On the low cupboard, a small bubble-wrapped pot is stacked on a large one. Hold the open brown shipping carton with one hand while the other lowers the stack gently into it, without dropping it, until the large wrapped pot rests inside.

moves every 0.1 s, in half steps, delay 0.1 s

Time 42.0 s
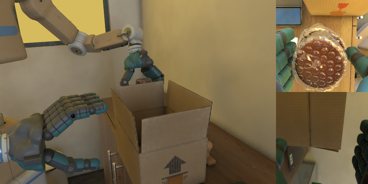C518 R468567372587513547511401506146t500412680i543584684m514584684r486584684l457584684e335550376 L502569474514593465406500465099t500562680i543437683m514437683r486437683l457437683e423521538

R509496502 L511394475
R523496506500498500500 L512396473
R538496511 L514398468500502500500
R548496511500498500500 L516406459
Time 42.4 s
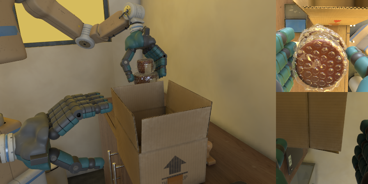C518 R473566373587512548511401506146t500412680i543584684m514584684r486584684l457584684e340549375 L505547468513593465406500465099t500562680i543437683m514437683r486437683l457437683e434513537

R554498514 L516422438
R557500516500498500500 L511444418
R551504517 L506466403
R540508515 L500484401
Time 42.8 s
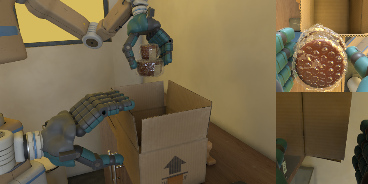C518 R486567377586512549511401506146t500412680i543584684m514584684r486584684l457584684e352547374 L508535451513593465406500466099t500562680i543437683m514437683r486437683l457437683e444515519

R524512509 L495496412
R512514507 L492500425
R503514505 L494504442
R503512503 L495504459498502499500
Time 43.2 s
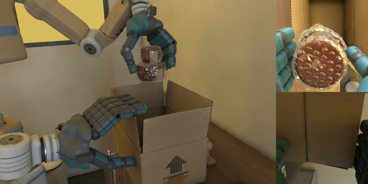C518 R491571379586512549511401506146t500412680i543584684m514584684r486584684l457584684e356545374 L508537434513593465406500466099t500562680i543437683m514437683r486437683l457437683e446521500

L497500479
R497500500499500502500 L498496493
Rm500499500r500499500l500499500
Ri500499500
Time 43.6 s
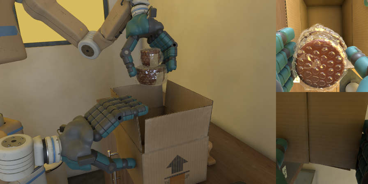C518 R491572379586513549511401506147t500412680i543585683m514585683r486585683l457585683e357545374 L508537431513592464406500466099t500562680i543437683m514437683r486437683l457437683e446521497

L495496496
R496500499 L497500482501498498500
Ri500498501 L497506466501496498500
Rm500498501r500498501l500498501 L497516451500496500500
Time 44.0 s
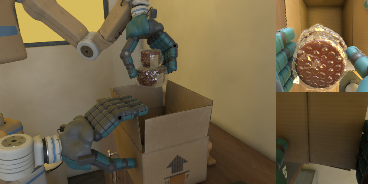C518 R491572379586513549511401506147t500412680i543585683m514585683r486585683l457585683e357545374 L508539428514593465406501465099t500562680i543437683m514437683r486437683l457437683e445523493

L497528445500496500500
R497502500 L498550456500496500500
R497502500 L497570469
Rm500497500r500497500l500497500 L500582479
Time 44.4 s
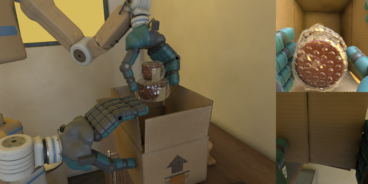C518 R491572379586513549511401506147t500413680i543585683m514585683r486585683l457585683e357545374 L508551418514593465407500463099t500562680i543437683m514437683r486437683l457437683e439528482

Ri500497501 L503584481500498497500
L504584483
L504582483
Rt500501500 L503582484
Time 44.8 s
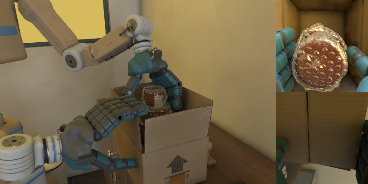C518 R491572379586513549511401506147t500412680i543584683m514584683r486584683l457584683e357545374 L510571413514593465407500462099t500562680i543437683m514437683r486437683l457437683e433533478

L503582484
Rm500498501r500498501 L502576488
Rl500497501 L502564491
Rm500497501r500497501 L500554494
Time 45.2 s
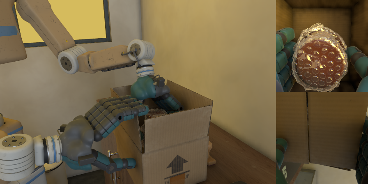C518 R491572379586513549511401506147t500413680i543585683m514585683r486585683l457585683e357545374 L511589410514593465407500462099t500562680i543437683m514437683r486437683l457437683e430534475

R497502500i500497501 L498544496
L498534499
L498528499
L498522499
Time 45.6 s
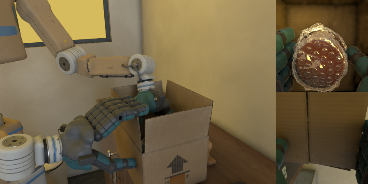C518 R491572379586513549511401506147t500412680i543585683m514585683r486585683l457585683e358545374 L511599409515593465407500462099t500562680i543437683m514437683r486437683l457437683e429534473

L498516499
Ri500497501m500497501r500497501l500497501 L497510500
L497508500
L497506500500500500500
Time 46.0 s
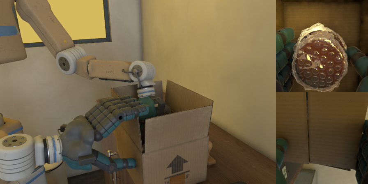C518 R492572379586513549511401506147t500412680i543584683m514584683r486584683l457584683e358545374 L511603409515592465408500462099t500562680i543437683m514437683r486437683l457437683e429534473

L497504500
Ri500497501m500497501r500497501l500497501 L497502500
hold
hold
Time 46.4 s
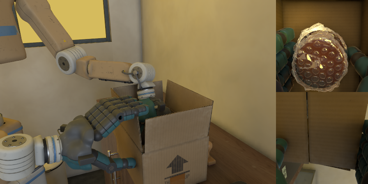C518 R491572379586513549511401506146t500412680i543584684m514584684r486584684l457584684e358545373 L511604409515592465408501462099t500562680i543437683m514437683r486437683l457437683e429534472

Rt500501501 Lt500486500i500507500m500507500r500507500l500507500
R497502500 Lt500501500i500501500m500501500r500501500l500501500
L497498500i500499500m500499500r500499500l500499500
L497494500t500501500i500498500m500498500r500498500l500498500
L497482500t500501500i500497500m500497500r500497500l500498500
L496468502t500502500i500497500m500497500r500497500l500497500
L494454500t500510500i500492500m500492500r500491500l500493500
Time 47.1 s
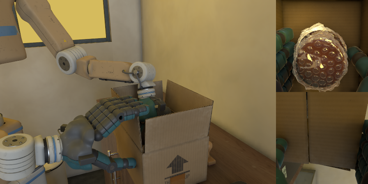C518 R492572379586513549511401506146t500412681i543584684m514584684r486584684l457584684e358545373 L512601409515592465408500462105t500565680i543434683m514434683r486434683l457434683e429534473

L494450500t500516500i500488500m500488500r500487500l500488500
L496452499502502501500t500517500i500488500m500488500r500488500l500488500
L497456500t500515501i500488501m500488501r500488501l500488501
L497462500t500515501i500489501m500489501r500489501l500489501
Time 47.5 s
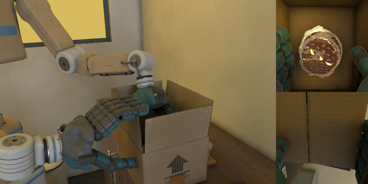C518 R492572379586513549511401506146t500412681i543584684m514584684r486584684l457584684e358545373 L511591409515593465407501462131t500579680i543422683m514422683r486422683l457422683e430534473

R496500499 L497470500
R491492498t500502500 L497482500t500509499i500493499m500493499r500493499l500493499
R483482496 Lt500508498i500496499m500496499r500496499l500496499
R468472489t500501500i500499500 Lt500509497
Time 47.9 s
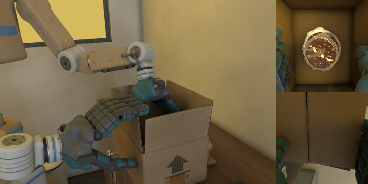C518 R491571378586513549512401507144t500413681i543583684m514583684r486583684l457583684e356546374 L511587409515593466407501462149t500587682i543413684m514413684r486413684l457413684e430534474

R453468484t500499500i500501500m500501500r500501500l500501500 Lt500510497m500497499r500496499l500496499
R434472476i500502499m500502499r500502499l500502499 Lt500511496i500496499m500496499
R422478471 Lt500512496m500495499r500495499l500495499
R424482473 Lt500513494i500495498
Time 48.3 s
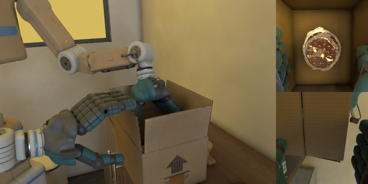C518 R479566374586514549512401507145t500413681i543583684m514583684r486583684l457583684e344549374 L511587409514593465407500463149t500588683i543413685m514413685r486413685l457413685e430534474

R432486475 Lt500514494m500494498r500494498l500494498
R446490478 Lt500515493i500494498
R460492485 Lt500517492i500494497m500493497r500493497l500493497
R480492493 Lt500518491i500493497l500492497
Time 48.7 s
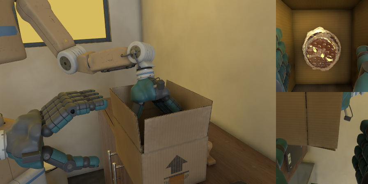C518 R466563369586513549512401507146t500412681i543584683m514584683r486584683l457584683e333550373 L511587409514593465407500463149t500588683i543413685m514412685r486413685l457413685e430533474

R491496498 Lt500519491m500492497r500492497
Lt500520490i500492497r500491497l500491497
Lt500521489i500491496m500491496r500491496l500491496
L496494499m500490496r500490496l500490496
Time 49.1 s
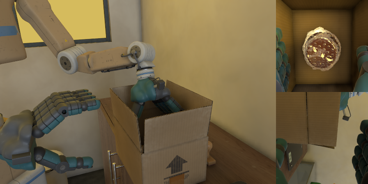C518 R464563369586513549511401506146t500412681i543584683m514584683r486584683l457584683e332550372 L511587409514593465407500463150t500588683i543413685m514413685r486413685l457413685e430533474

L494482500t500523488i500490496l500489496
L492468504500498500500t500524488m500489496r500489496l500489496
L485456508t500525487i500489496l500488496
L473452517500496500500t500526486m500488495r500488495l500488495
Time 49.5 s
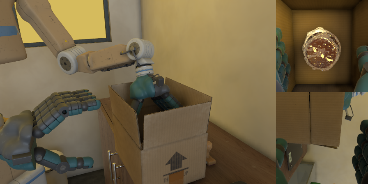C518 R465563369586513549511401506146t500412681i543584683m514584683r486584683l457584683e332550372 L509582410515593466408500462150t500588683i543412684m514412684r486412684l457412684e429534475

L460448526500492500500t500527486i500488495l500487495
L451446537500490500500t500528485i500488495m500487495r500487495
L445448553500484500500t500529485i500487495
L446452567500476503500t500530484r500486495l500486495
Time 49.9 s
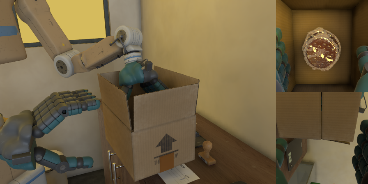C518 R464563369586513549511401506146t500412681i543584683m514584683r486584683l457584683e332550372 L500571418519592467412501453150t500588682i543412684m514412684r486412684l457412684e422539481

L453458578500470503500t500531483i500486494m500486494r500486494l500486494
L466464584502468501500t500532483r500485494l500485494
L478470589502466501500t500533482i500485494m500485494
L486474588500466503500t500534481i500485493m500484493r500484493l500484493
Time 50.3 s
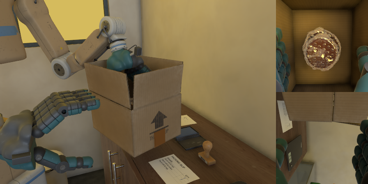C518 R464563369586513549511401506146t500412681i543584683m514584683r486584683l457584683e332550372 L492564436526593472426501433150t500588683i543413685m514413685r486413685l457413685e415542495

L493478586502466501500t500534480i500484493l500483493
L499482585500464500500t500535479m500483493r500483493
L500484587500464500500t500536478i500483492r500482492l500482492
L500486587502464501500t500536479i500482492m500482492
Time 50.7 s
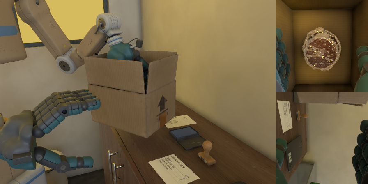C518 R465563369586513549511401506146t500412681i543584683m514584683r486584683l457584683e332550372 L492561456532593480447500415150t500588682i543412685m514412684r486412685l457412685e415539514

L502486585503464500500t500536479r500481492l500481492
L503488583501466498500t500537478i500482492m500481492
L505492585501466498500i500481492l500480492
L502494588500464500500t500538477m500481491r500480491l500480491
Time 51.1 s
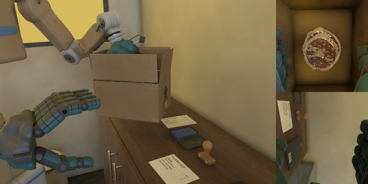C518 R464563369586513549511401506146t500412681i543584683m514584683r486584683l457584683e332550372 L493560475536593490473500404150t500587683i543412684m514412684r486412684l457412684e414530533

L501496589502464501500t500539477i500481491m500481491l500480491
L501496589503466500500i500481491m500481491
L501500589501466498500r500480491
L498502590501464498500i500480491m500480491l500479491
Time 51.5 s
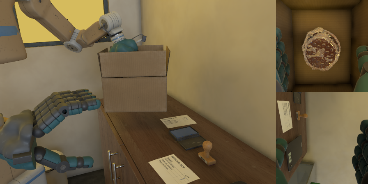C518 R464563369586513549511401506146t500412681i543584683m514584683r486584683l457584683e332550372 L495561495537593500500500400150t500587683i543411684m514411684r486411684l457411684e412516551

L498502590503464500500r500479490l500479490
L497504591503466500500
L498508590500466500500i500480490m500479490l500479490
L498508590500464500500r500479490
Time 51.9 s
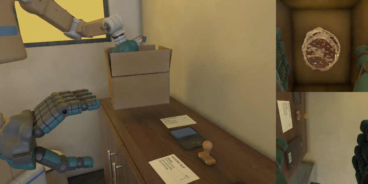C518 R464563369586513549511401506146t500412681i543584683m514584683r486584683l457584683e332550371 L495564515536593510528500404150t500586684i543411684m514411684r486411684l457411684e409501562

L498510587503464500500i500480490l500479490
L499512582503466500500
L500512581503464500500l500479490
L501512579501464498500i500480491
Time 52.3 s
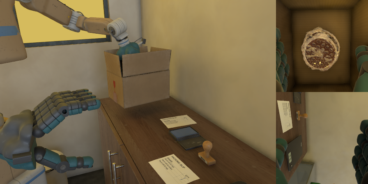C518 R464563369586513549511401506146t500412681i543584683m514584683r486584683l457584683e332550371 L496568535531593520553500415150t500586684i543410683m514410683r486410683l457410683e407494567

L501516577500464500500
L502520572502466501500
L506522565503468500500
L507526560503468500500
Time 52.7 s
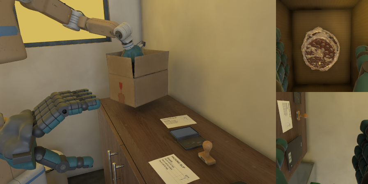C518 R464563369586513549511401506146t500412681i543584683m514584683r486584683l457584683e332550371 L497574551524593527574500433150t500586684i543410683m514410683r486410683l457410683e408495566

L506528549501472498500
L507526535501480498500
L504524524503486500500r500479491
L504520514503492500500m500480491
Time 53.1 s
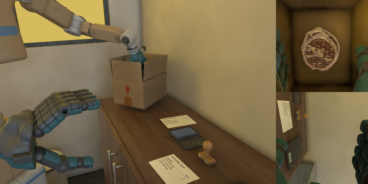C518 R465563369586513549511401506146t500412681i543584683m514584683r486584683l457584683e332550371 L500582561519593532585500447150t500586684i543410683m514410683r486410683l457410683e409502562

L502516507500496500500
L500512503
L499510502501498498500
L500506500
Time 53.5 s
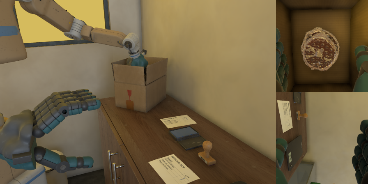C518 R464563369586513549511401506146t500412681i543584683m514584683r486584683l457584683e332550371 L501586562519593532586500449150t500585684i543409683m514409683r486409683l457409683e410505560

L499504502r500481491
hold
hold
Li500482491l500481491
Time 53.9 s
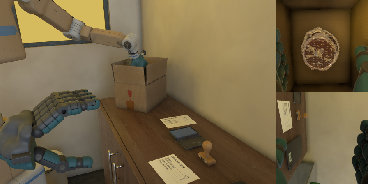C518 R464563369586513549511401506146t500412681i543584683m514584683r486584683l457584683e333550371 L501586562520593531586499449150t500585684i543409683m514409683r486409683l457409683e410506560

Lt500525487i500493496m500493496r500493496l500492496
Lt500506494i500506499m500506499r500506499l500506499
Lt500498496i500512500m500512500r500512500l500512500
Lt500501499i500503501m500503501r500503501l500503501
Lt500485503i500508502m500508502r500508502l500508502
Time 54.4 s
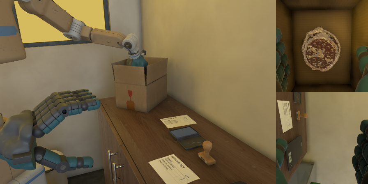C518 R465563369586513549511401506146t500412681i543584683m514584683r486584683l457584683e333550372 L501587563519593532586500449143t500585681i543417683m514417683r486417683l457417683e410506559

Lt500474504i500512503m500512503r500512503l500512503
Lt500472503i500513502m500513502r500513502l500513502
Lt500478501i500509501m500509501r500509501l500509501
Lt500513496i500494498m500494498r500494498l500494498
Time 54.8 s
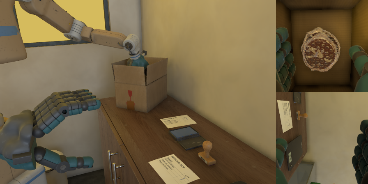C518 R464563369586513549511401506146t500412681i543584683m514584683r486584683l457584683e332550371 L501587562519593533586500449111t500564685i543428686m514428686r486428686l457428686e410507559

Lt500520496i500493498m500493498r500493498l500493498
Lt500520496
hold
L496494499
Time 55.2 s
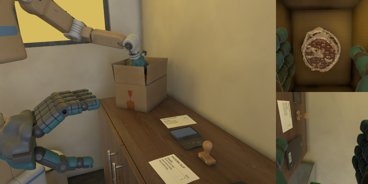C518 R464563369586513549511401506146t500412681i543584683m514584683r486584683l457584683e332550371 L501587562519593533586500449129t500577682i543422684m514422684r486422684l457422684e410507559

L496478499
L494458500
L494440500
L492426501
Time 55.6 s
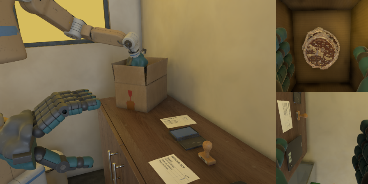C518 R464563369586513549511401506146t500412681i543584683m514584683r486584683l457584683e332550371 L500582562519593532586500449133t500581681i543422684m514422684r486422684l457422684e410500563

L494408500
L496396502
L502388501
L504390501
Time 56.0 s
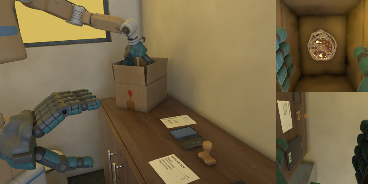C518 R464563369586513549511401506146t500412681i543584683m514584683r486584683l457584683e332550371 L500562562519593533586500449133t500581681i543422684m514422684r486422684l457422684e413477570

L510392498
L517394496
L523406491
L527422489
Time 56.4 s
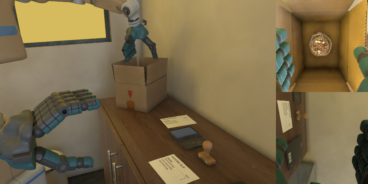C518 R464563369586513549511401506146t500412681i543584683m514584683r486584683l457584683e332550371 L504540561519593533586501449133t500581681i543422684m514422684r486422684l457422684e418453568

L526444488
L520462488
L509480495
hold
